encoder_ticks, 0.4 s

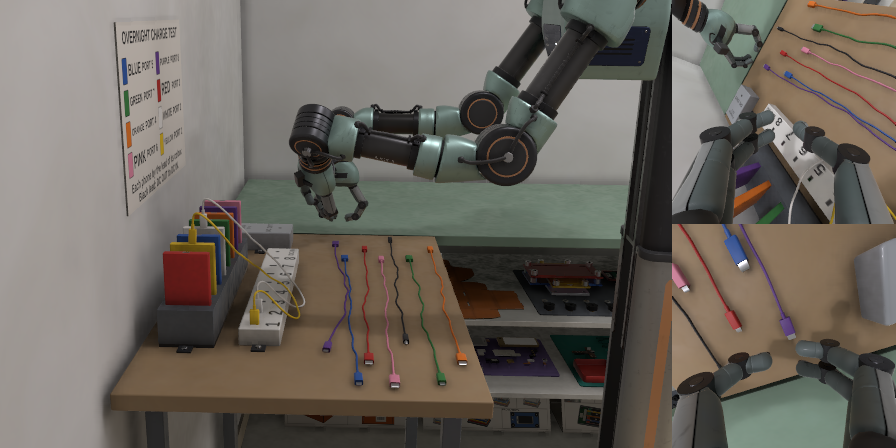R joints 27 -4 63 -4 -90 14, 558 -201 919, 0 0 -100, 98 -21 0, 23, tips 0 -20 129, 12 19 131, -12 19 131. L joints 24 6 77 50 -95 -48, 559 113 1040, 6 -70 -71, -58 55 -60, 20, tips 0 19 145, 12 -19 147, -12 -17 146. Torso joints 908. Base. Camera 344 1505 1398, 13 -95 -27, -99 -13 1
2350,2000,2769,2006,1023,2206,23,0,-20,129,12,19,131,-12,19,131,2319,2111,2923,2620,966,1507,20,0,19,145,12,-19,147,-12,-17,146,908,0,0,2048

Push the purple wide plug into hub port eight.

2377,1999,2704,2007,1062,2206,22,0,-20,129,12,20,130,-12,20,130,2357,2110,2872,2630,968,1496,20,0,18,145,12,-19,147,-12,-17,146,908,0,0,2048
